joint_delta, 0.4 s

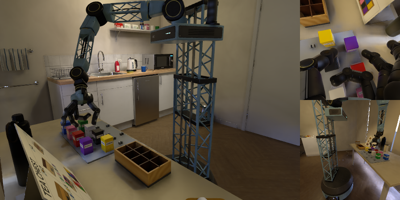R joints 34 85 37 99 -5 16 -23, 645 149 148, 0 63 -77, 100 5 4, 60, tips 0 -43 176, 30 96 173, 0 40 178, -30 -26 119. Torso joints 827. Base. Camera 648 1061 481, -35 -90 -25, -93 37 -2

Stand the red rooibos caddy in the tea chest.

R511552521343452711403500t500500500i500506498m500500500r500500500 B500500500
